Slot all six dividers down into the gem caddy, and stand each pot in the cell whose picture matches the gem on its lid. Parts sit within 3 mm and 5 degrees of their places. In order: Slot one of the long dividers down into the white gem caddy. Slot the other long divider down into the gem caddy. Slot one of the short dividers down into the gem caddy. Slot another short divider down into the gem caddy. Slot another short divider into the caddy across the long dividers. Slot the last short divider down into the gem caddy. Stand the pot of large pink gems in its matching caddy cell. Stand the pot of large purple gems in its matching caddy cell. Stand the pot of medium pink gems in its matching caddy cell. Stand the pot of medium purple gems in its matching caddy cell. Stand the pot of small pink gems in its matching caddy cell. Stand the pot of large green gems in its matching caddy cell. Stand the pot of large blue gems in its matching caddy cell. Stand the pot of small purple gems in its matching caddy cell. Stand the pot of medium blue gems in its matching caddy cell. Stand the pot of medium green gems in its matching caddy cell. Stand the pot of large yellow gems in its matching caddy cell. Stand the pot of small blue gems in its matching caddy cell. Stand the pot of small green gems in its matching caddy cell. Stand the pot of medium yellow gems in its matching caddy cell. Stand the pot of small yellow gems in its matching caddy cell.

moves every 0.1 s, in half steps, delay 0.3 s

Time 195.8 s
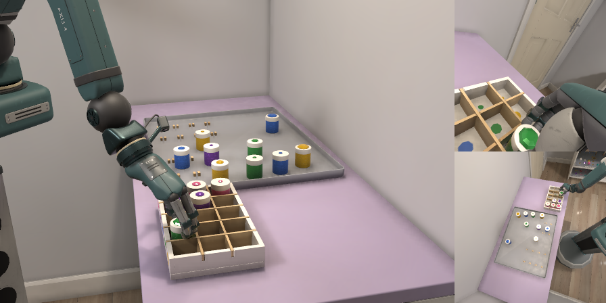C522 R478615442525596511554495416036t516519624i522570625m504570624e418486482

R509440525499492502500t499494500m500510500
R518444551498484504500m500501500
R527466579495476504500t500501500
R536488597495470504500
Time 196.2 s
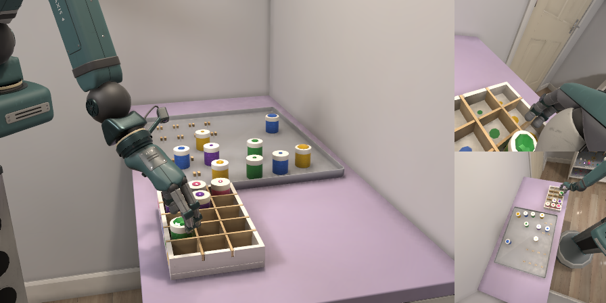C522 R479607444524596511556495417063t515508624i522584625m504587625e414481486

R540502606495468504500
R540504609495468504500
R539504611495466504500
R539502611495466504500
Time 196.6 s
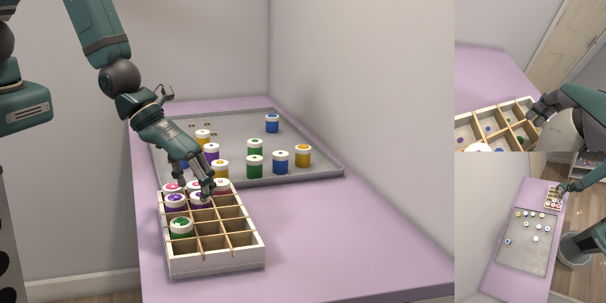C522 R485603462519598511571495430062t515508624i522585625m504585625e415477495

R538504613495466504500
R538504613495466504500
R538504613495466504500
R538504613495466502500
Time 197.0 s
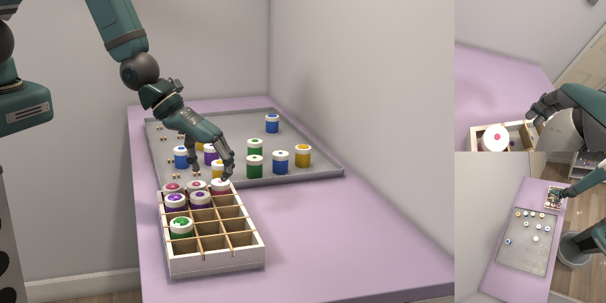C522 R492604483513599511586495448062t515508624i522585625m504585625e418477503

R538504613495468502500
R538502613495468502500
R538502614495468502500
R538504614495468502500
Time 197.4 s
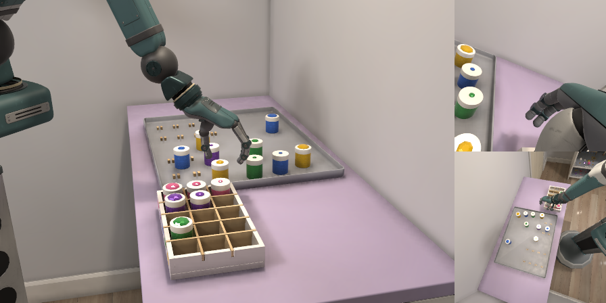C522 R499605505508599509595495470062t515508624i522585625m504585625e422478512

R536504613495468502500
R536504613495468502500
R535504611493470501500
R535504611495470502500
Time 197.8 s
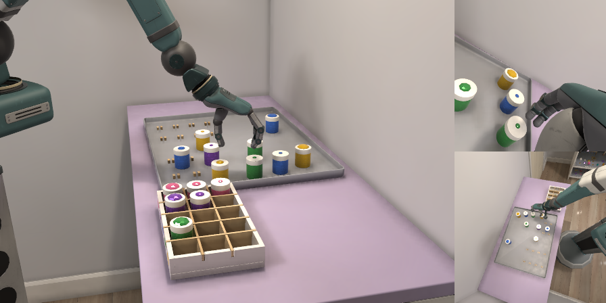C522 R506606527505600506600496493062t515508624i522585625m504585625e426481522

R534502612494472499500
R534502612494472499500
R534504612494472499500
R535504611494474499500
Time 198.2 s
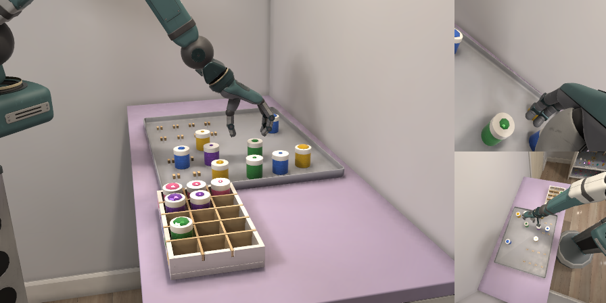C522 R513606548503600502599497514062t515508624i522585625m504585625e430485531

R535504611494474499500
R533502610494476499500
R532504611494476499500
R533504610494476499500
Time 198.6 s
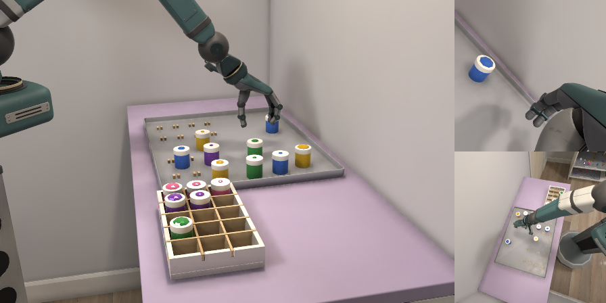C522 R521607570503600497594498533061t515508624i522585625m504585625e434492541

R532504607494478499500
R530502599495480497500
R524502577496484498500
R516502554499490497500
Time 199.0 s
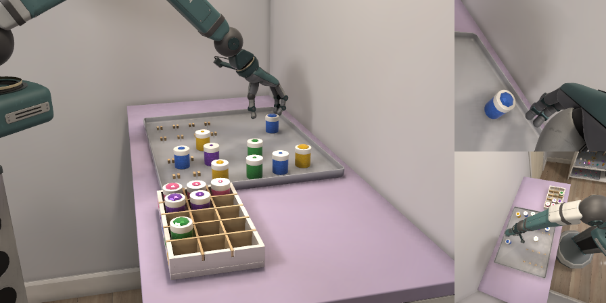C522 R528608592504600493587500549061t515508624i522585625m504585625e437502550

R507500529499494497500
hold
hold
R500500500
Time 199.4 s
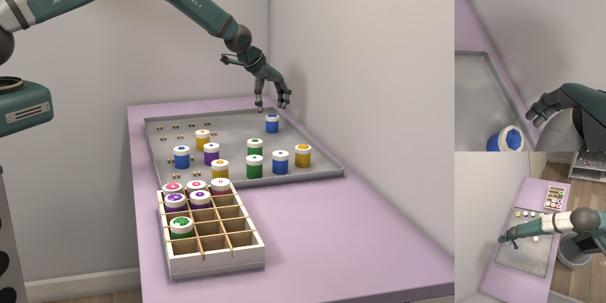C522 R531608604506599491583500556061t515508624i522585625m504585625e439510556

R500502500t500505500i499494500m500495500
R502512501
R501526503m500495500
R501534503t500504500i500495500m500495500
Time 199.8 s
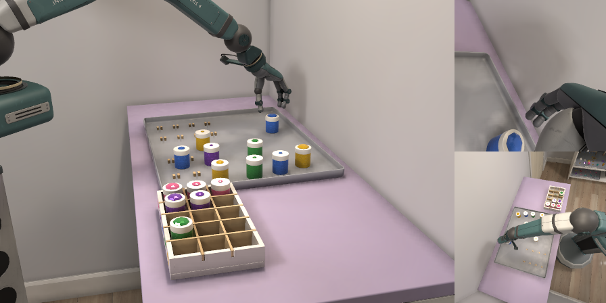C522 R531608604506599491583500556060t515509624i521584625m504584625e439510556

R499534502t500504500i500495500m500495500
R498526499t500504500m500495500
R498518499t500504500i500496500m500495500
R500508500t500504500i500496500m500495500
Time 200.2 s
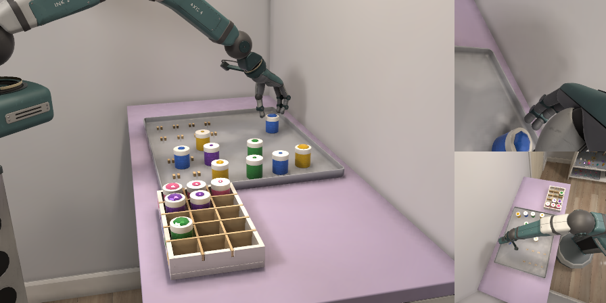C522 R532614604506599491583500556047t515515624i521577625m504577625e440514557

Rt500504500i500496500m500495500
Rt500504500i500496500m500495500
Rt500505500i500496500m501500500
Rt499500500i500496501
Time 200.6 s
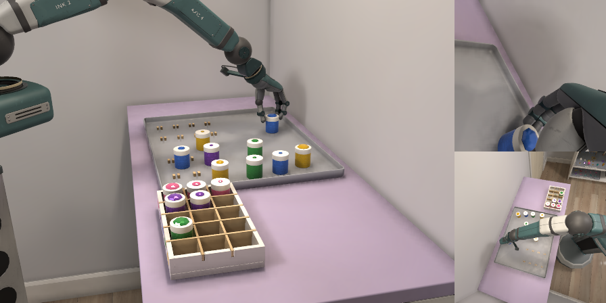C522 R531617604506599491583500556038t515519624i521572625m504571625e441515557

Rt500501499i500501500m500498499
Rt500506499i500498499m500495499
Rt501512498i500495498m500494499
R500498500t501513498i500493499
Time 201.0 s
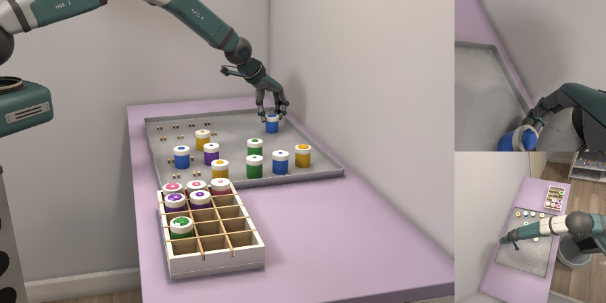C522 R531616604506599491583500556036t515519625i521569626m505571626e441515557

R501480498i500494499
R498458495t501512498i500493499m500494498
R490438476500504500500
R480434453500506500500t501513497
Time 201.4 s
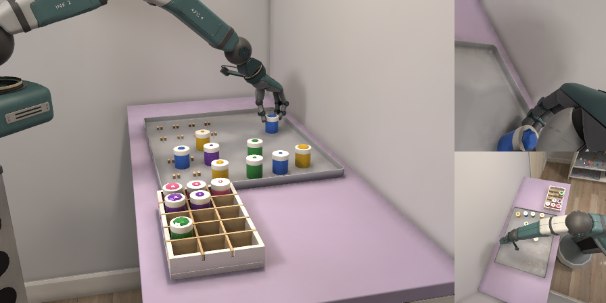C522 R531616604506599491583500556033t516521624i521569625m504571626e440514557

R473450426500510500500m500494498
R465472406499512502500
R460488394499514502500
R460490391499514502500
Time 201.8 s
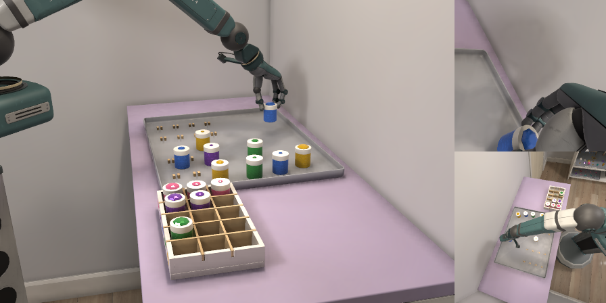C522 R528604595506599492585499553033t516522624i521568625m504570625e436501551

R459490388499516502500
R461490389499516502500
R461492389500518500500
R461492389500518500500
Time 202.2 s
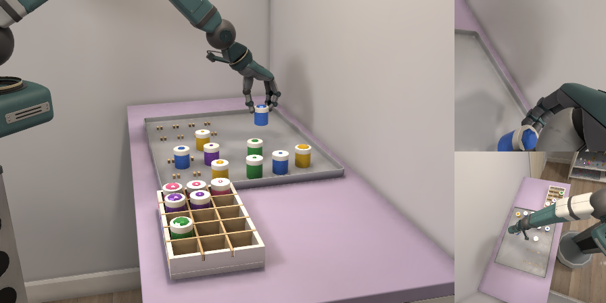C522 R520601574505599491590500544033t516522624i521568625m504570625e431490542

R461490389499518502500
R462490387499520502500
R462492387499520502500
R460492387499520502500
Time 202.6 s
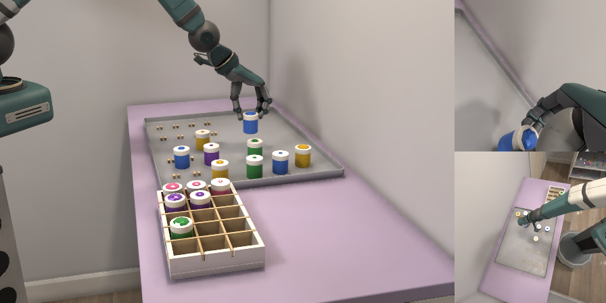C522 R511599552504599491595499532033t516522624i521568625m504570625e425481532

R460490387499522502500
R462490387500522500500
R460490387500524500500
R460490387499524502500
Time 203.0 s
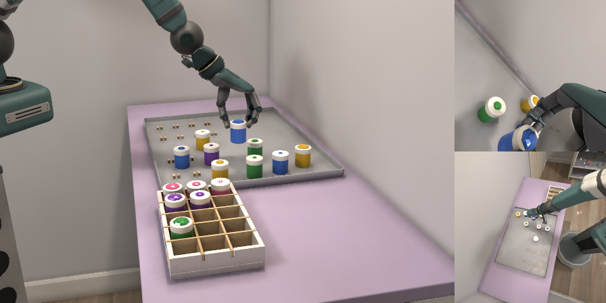C522 R503598530502600490598500518033t516522624i521568625m504570625e420476524

R461490385499524502500
R461490385499524502500
R461490385500526500500
R458490386500526500500
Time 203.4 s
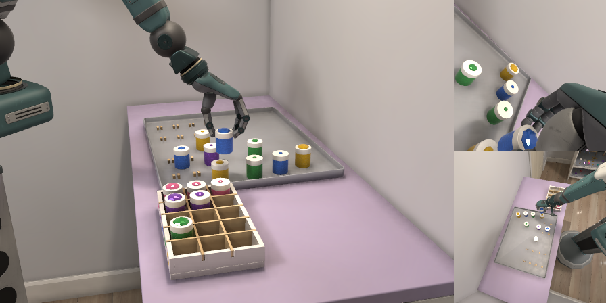C522 R495596508500600490600500501033t516522624i521568625m504570625e414472516

R459490384498526499500
R459490384499526502500
R459490384499528502500
R458492386500526500500
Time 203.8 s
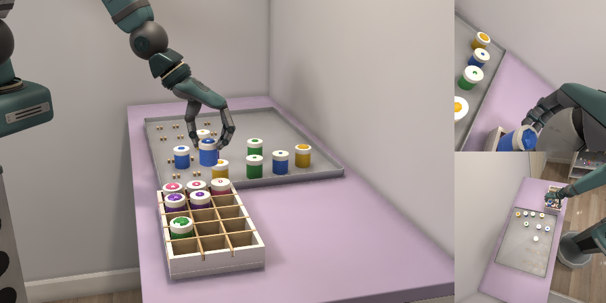C522 R487594486499600490598500483033t516522624i521568625m504570625e409470509

R460502391498526499500
R463514402498522499500t499513498i499493498
R476528432499514502500
R488536464499506502500
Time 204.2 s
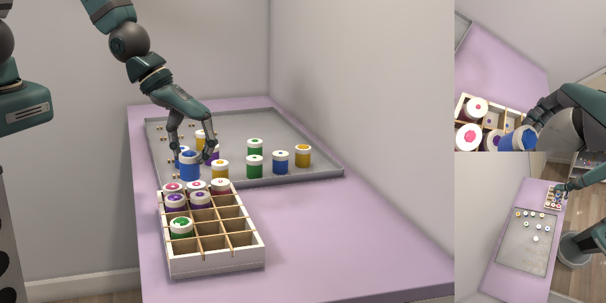C522 R479593465497600491593500464033t516522624i521568625m504570625e405470502

R494528485
hold
hold
hold
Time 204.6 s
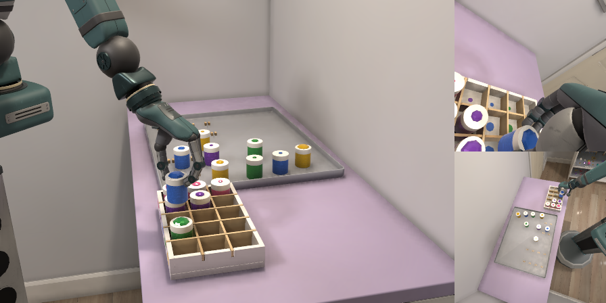C522 R476599456495599491591501458033t515521625i521568625m504570625e408473496

R502516501
R504534502
R504548502
R502550501
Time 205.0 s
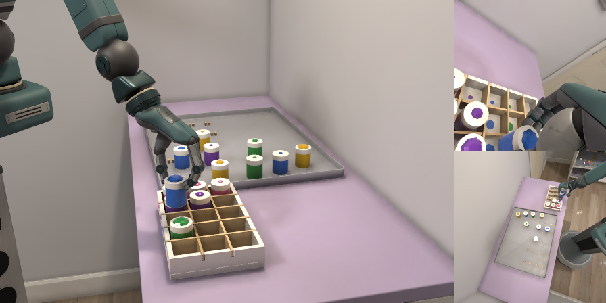C522 R476600456495599491591500458033t515521625i521568625m504570625e409474495

R500548500
R500542500
R500534500
R500524500
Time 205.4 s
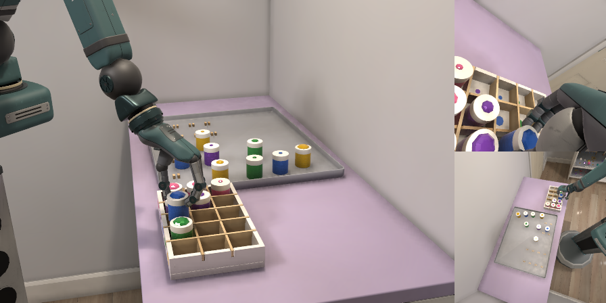C522 R476609456495599491591500458033t515521625i521568625m504570625e415479492

hold
hold
R499504502t501510498i500495499m500496499
R499506502t500503500i500498500m500498500
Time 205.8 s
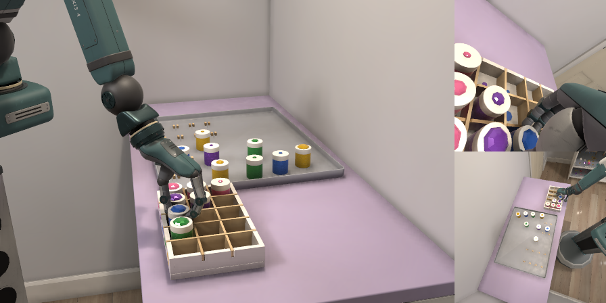C522 R476614456496599491591500458033t515521625i521568625m504570625e418482490

R499504502t500499500i500501500m500501500
R500498500t500497500i500503500m500503500
R499476502t500495500i500505500m500505500
R500456509t500486500i500517500m500515500
R505456541501494498500t500489500i500514500m500512500
R510474577503488499500t500493500
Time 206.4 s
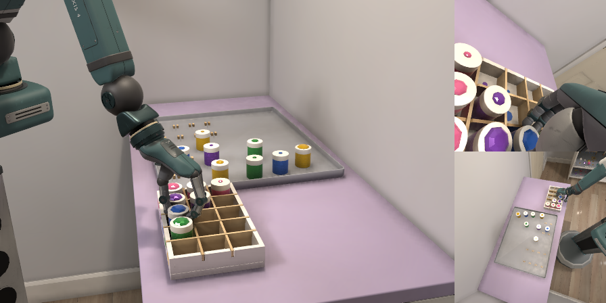C522 R476613456495599491591500458039t515518625i521571625m504573625e418481490

R514488599503482499500t500499500
R515494606503480499500
R515496609504480497500
R518498613505480498500
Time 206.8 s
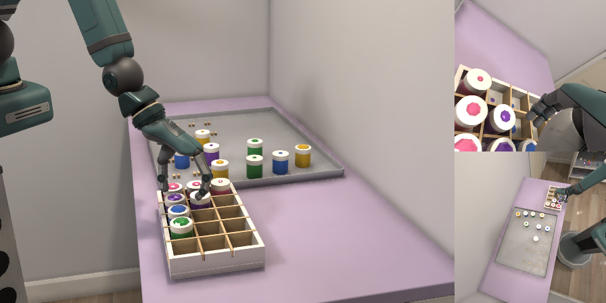C522 R478607469497600492594500465062t515508625i521585625m504585626e414476498

R518498613504480500500
R518496613504478500500
R515496613504478500500
R517496614505478498500
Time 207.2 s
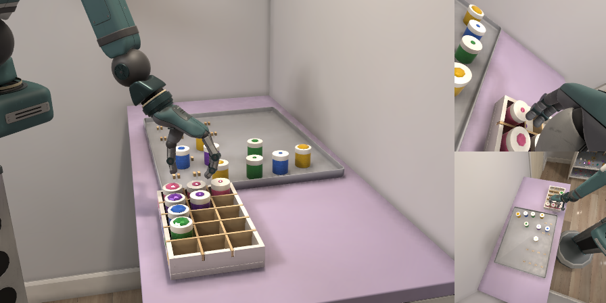C522 R481606490499600493598500479062t515508625i521585625m504585626e415474507

R517498614505478498500
R517498614504478500500
R517496614504478500500
R515496613504480500500
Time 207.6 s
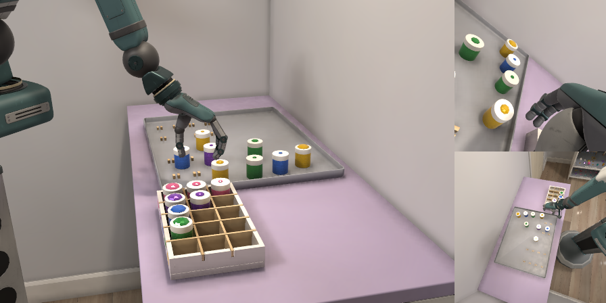C522 R484605512500600496600500495062t515508625i521585625m504585626e416473516

R513498610504480500500
R513502601504482500500
R510514574504488500500
R505524544503494499500
